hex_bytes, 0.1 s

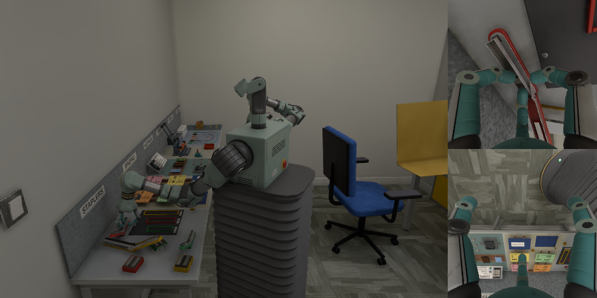R 169 487 1620, 0 100 0, -52 0 -85, 142, tips 0 -82 147, 71 41 147, -71 41 147. L -499 773 1165, -22 97 -4, 96 22 14, 25, tips 0 21 132, 18 -10 133, -18 -10 133. Base. Camera 799, -1 33 94, 100 3 0

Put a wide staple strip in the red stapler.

8008008008008008000008008008008008008008008008007F57F37B4800800800D36800800800800800800800800800800800800
